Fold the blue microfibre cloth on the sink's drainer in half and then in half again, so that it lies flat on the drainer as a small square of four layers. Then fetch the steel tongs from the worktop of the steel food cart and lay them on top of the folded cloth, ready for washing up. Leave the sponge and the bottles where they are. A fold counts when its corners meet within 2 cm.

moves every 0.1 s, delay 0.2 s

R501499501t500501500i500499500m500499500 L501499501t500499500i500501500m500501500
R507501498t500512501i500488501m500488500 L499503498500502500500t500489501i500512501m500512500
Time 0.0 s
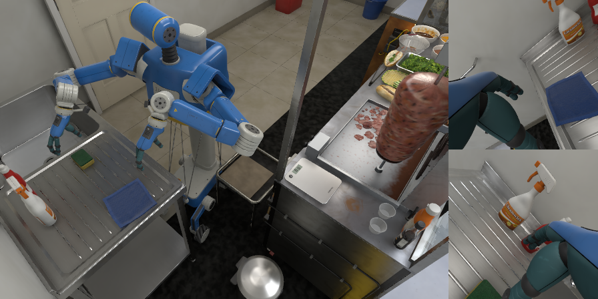C550 R332737460500600500447500415096t515488623i521606624m504606625e309721549 L428718428500600500553500585096t515512623i521394624m504394625e518700432

R516504493t500512501i500486501 L496509494500505500500t500488501i500514501
R528508486t500514501i500487500m500488500 L492517489500508500500t500486501i500513500m500512500
R537510480t500512500i500488500m500488500 L490523485500511500500t500487500i500512500m500512500
R544513477500501500500t500512500i500488500m500488500 L489528482500514500500t500488500i500512500m500512500
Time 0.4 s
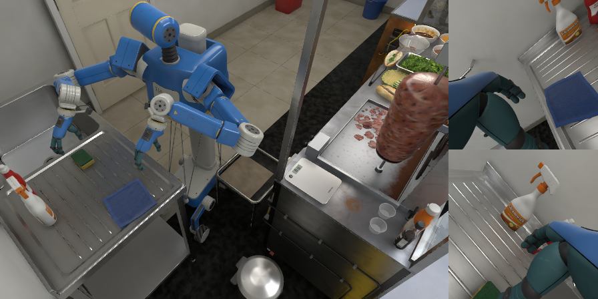C550 R336738458500600500447500415080t515499624i521593625m504595625e309722547 L427721426500600500557500582080t515501624i521407625m504405625e518701433

R549514475t500512500i500488500m500488500 L488531480500515500500t500488500i500512500m500512500
R551515475t500511500i500488500m500488500 L487532479500515501500t500489500i500512500m500512500
R551515475t500510500i500495500m500488500 L486532479500515501500t500490500i500505500m500512500
R551515475499501500500t500508500i500495500m500495500 L486532479499516501500t500492500i500505500m500505500
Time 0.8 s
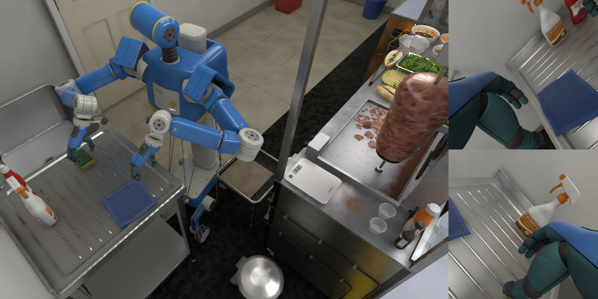C550 R353744448500600500446500416050t515514625i521578625m504581625e315726531 L422732419501600500571499570050t515486625i521422625m504419625e519708433

R550515475t500503500i500497500m500496500 L485531480499516500500t500497500i500503500m500504500
R548514476t500499500i500499500m500499500e531502463 L486530481499515500500t500501500i500501500m500501500
R545513478t501506499i500495499m500495499e531502467 L486528482500514500500t500493498i500505499m500505499
R539511481t500501500i500499500m500499500e529502473 L489524485500512501500t500499500i500501500m500501500
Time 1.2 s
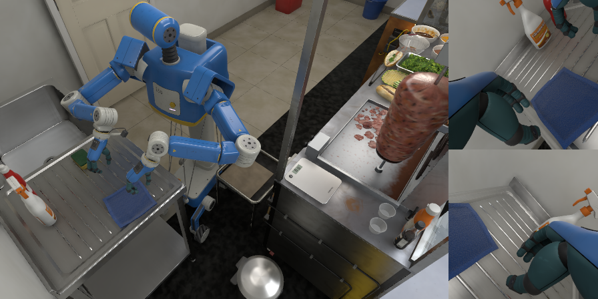C550 R373751438500600500445500416034t515522625i521571625m504572625e326729514 L416745410501600500584499554035t515478625i521429625m504428625e517717433

R532510485t500508498i500495499m500498499 L490520488500510501500t500492499i500505499m500502499
R521505491t500499500i500501500m500501500 L494512493499507500500t500502500i500499500m500499500
R509502497 L496504498t500502500
hold
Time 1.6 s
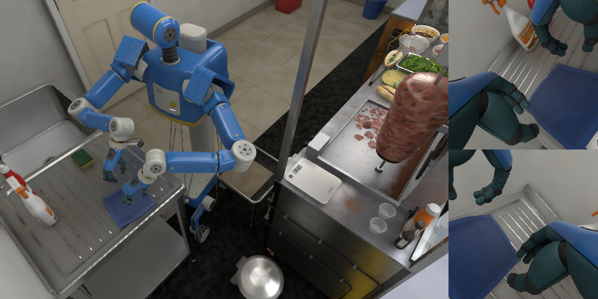C550 R388756430500600500445500416027t515527624i521568625m504569625e338730503 L412755403500600501592500539027t515473624i521432625m504431625e513723432

L499498503
hold
R500498502500501500500
hold
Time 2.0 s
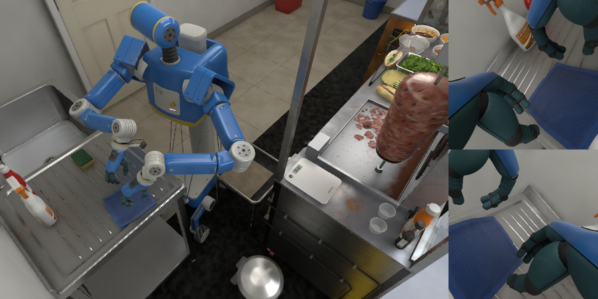C550 R389756430500600500445500416031t515524624i521570625m504570625e340730501 L411756403500600500593500538031t515476624i521430625m504430625e512724432

L500497501
R499499501 L500496502
hold
hold
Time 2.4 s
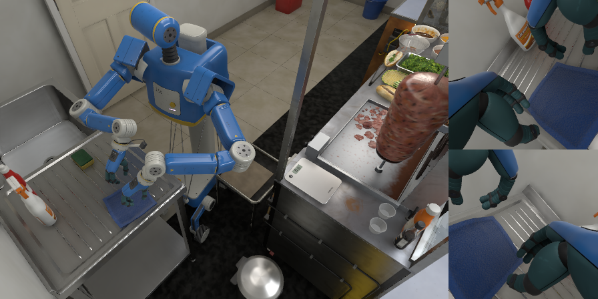C550 R389756430500600500444500417031t515524624i521570625m504570625e340730501 L411756403500600500592500538031t515476624i521430625m504430625e512724432

hold
R492505496
R483512489
R475519483
R472521481
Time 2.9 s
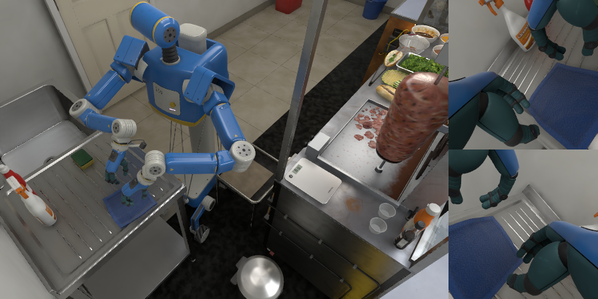C550 R388757428500600500444500417031t515524624i521570625m504570625e339731502 L411755403500600500592500538031t515476624i521430625m504430625e513724432

R471523481
R472523482
R479524487
R486524491
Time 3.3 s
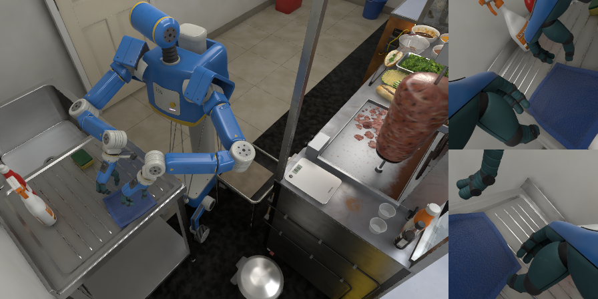C550 R378765421500600500444500417031t515524624i521570625m504570625e337733504 L411755403500600500592500538031t515476624i521430625m504430625e513724432

R494522496e500507503
R498518499
R500511501
R500507502
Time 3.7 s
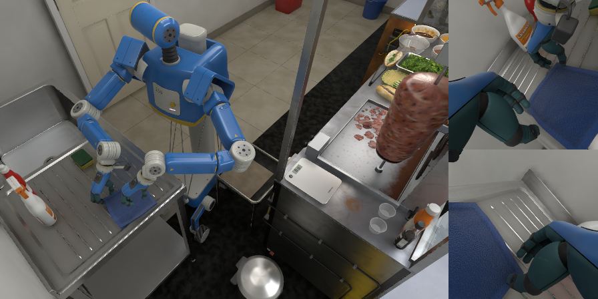C550 R372775417500600500445500417031t515524624i521570625m504570625e337736506 L411756403500600500592500538031t515476624i521430625m504430625e513724432

hold
Rt500499500
Ri500501501
hold
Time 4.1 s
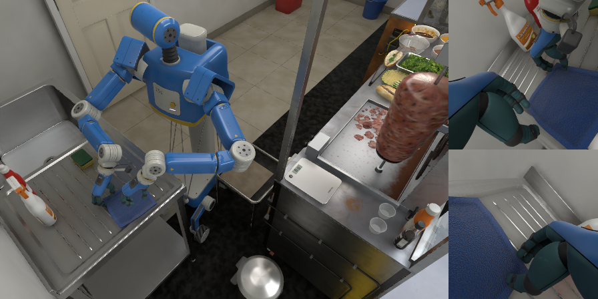C550 R372778417500600500444500417031t515524624i521570625m504570625e337737507 L411755403500600500592500538031t515476624i521430625m504430625e512724432

Rt499499501
R497502502
R493502502t499498501
R488502503
R483502503i500501500
R480502504
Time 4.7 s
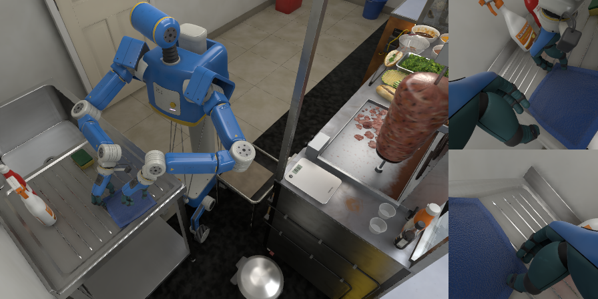C550 R371778417500600500445500417031t515523625i521570626m504570625e337737507 L412755403500600500592500538031t515476624i521430625m504430625e512724432

R479501504
R479501504
R480501503
R482501503
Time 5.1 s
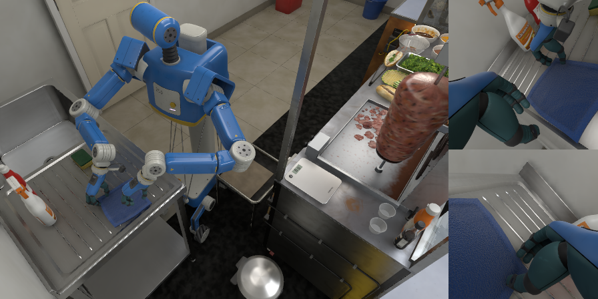C550 R364778417500600500445500417033t515522625i521570626m504570625e333737511 L411755403500600500592500538031t515476624i521430625m504430625e512724432

R485501503t500501499
R490501503
hold
hold
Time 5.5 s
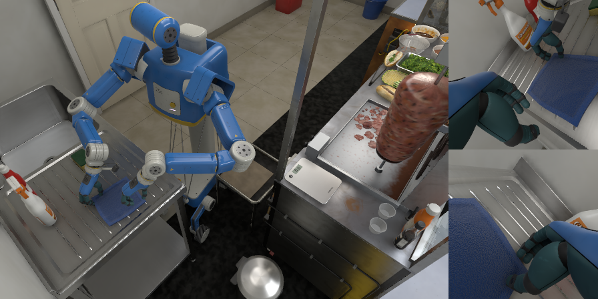C550 R358778418500600500445500417033t515522625i521571626m504570625e331737512 L411755403500600500592500538031t515476624i521430625m504430625e512724432

hold
R499499501i500499499 L490503498
R499497501 L480507495500499500500
R499496502500499500500t499500501 L470512493
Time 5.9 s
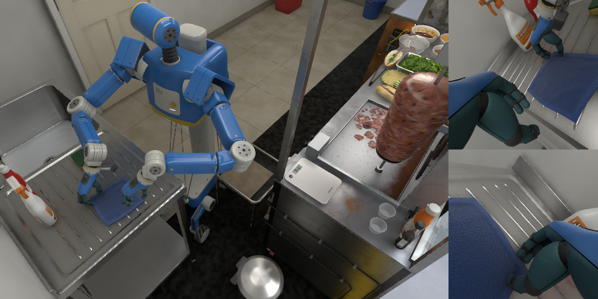C550 R357778418500600500445500417032t515523624i521570625m504570625e330737513 L411756403500600500592500538031t515476624i521430625m504430625e512724431

R499496502i500501500 L465514491500499500500
R500496503500499500500t500505499i500497500m500498500 L459516489500499500500
R500497503500499500500t500501500i500500501m500500501 L456517488
R500498503t500499500 L457519489499499500500
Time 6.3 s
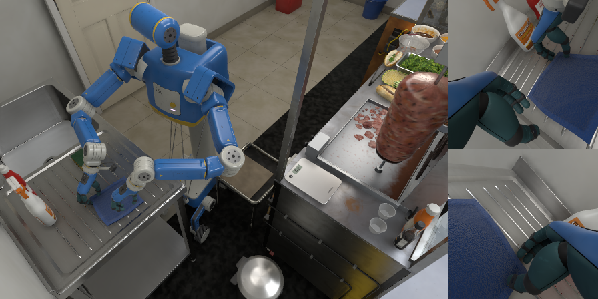C550 R357777418500600500445500416032t515523625i521570625m504570625e330736513 L400761399500600501592500539031t515476624i521430625m504430625e503728429

R500499503500499500500i500502500m500501500 L461518490
R500499503500498500500 L471520492499499501500
R500498503 L481522495
R500499503 L491522498500499500500
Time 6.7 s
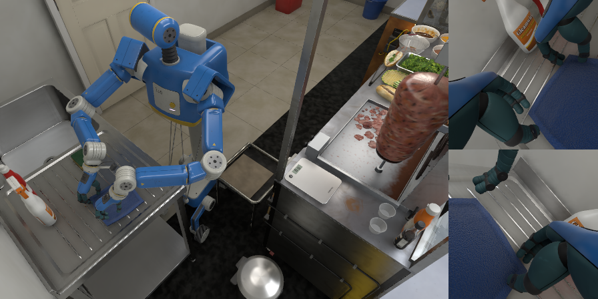C550 R357777419500600500446500416031t515524624i521570625m504570626e330736514 L383769395501600500592499540031t515476624i521430625m504430625e486732427

R501501502 L497518500
R500504501 L500512501
R500505501 L501507501
L500502501
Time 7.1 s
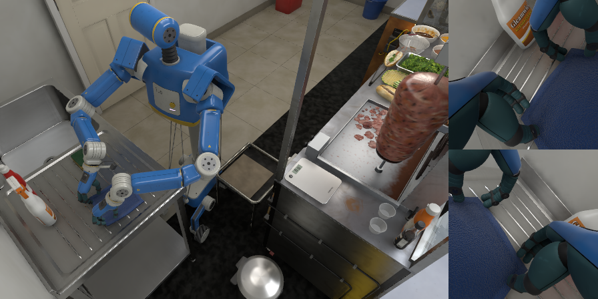C550 R357778419500600500447500415032t515523624i521570625m504570625e329737514 L379777394501600501591499541031t515476624i521430625m504430625e480735428

Rt501500500
R500503501 Li500499501
L500501500500500500500t500501501m500499501
Ri500500501
Rt501504500i500496500m500495500 Lt500496500i500505500m500504500
Ri500495500 Lt500495500i500506500m500505500
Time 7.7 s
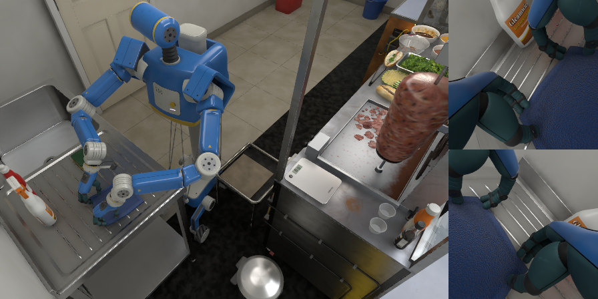C550 R357778419500600500447500415032t515524624i521571625m504570625e329737514 L379778394500600500591500541031t515477624i521430626m504430625e480736429

Rt500504500i500494500m500495500 Lt500495500i500506500m500505500
Rt500504500i500495500m500495500 L501502500t500495500i500506500m500505500
R500502501t500504500i500495500m500495500 Lt500495500i500506500m500505500
Rt500504500i500494500m500495500 L501503500t500495500i500507500m500505500
